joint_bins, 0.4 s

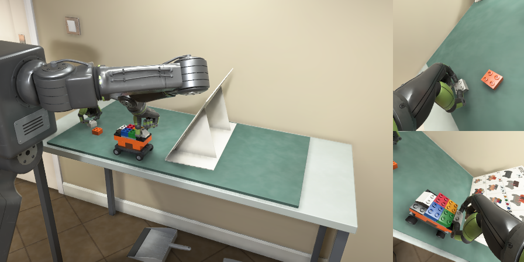R joints 96 56 -123 126 34 -60 92, 438 -217 104, 0 0 -100, 100 -1 0, 16, tips 17 25 106, 17 68 108, 6 45 63, -10 42 56, -22 42 51. L joints 56 34 -74 84 42 -51 36, 568 121 27, 0 0 -100, -93 36 0, 11, tips 17 -29 106, 17 -65 108, 7 -43 74, -9 -40 66, -21 -39 60. Torso joints 459. Base. Camera -550 -770 693, 84 29 -45, 35 -94 4

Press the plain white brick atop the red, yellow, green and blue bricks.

128 128 128 128 128 128 128 35 128 123 130 127 134 130 128 128 128 128 128 128 128 128 128 128 128 128 128 128 128 128 17 128 125 127 129 131 126 128 128 126 128 128 126 128 128 127 128 128 128 128
